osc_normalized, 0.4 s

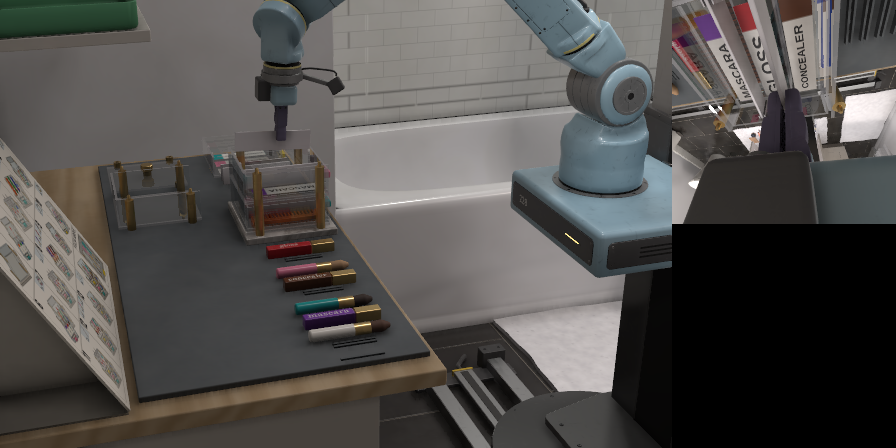R 623 -99 162, 6 0 -100, -1 -100 0, 2. Base. Camera 967 1447 665, -25 -89 -39, -96 28 -1

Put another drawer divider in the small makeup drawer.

[-0.040, 0.009, -0.086, -0.006, -0.012, -0.014, 1.00, 0.000, 0.000, 0.000]
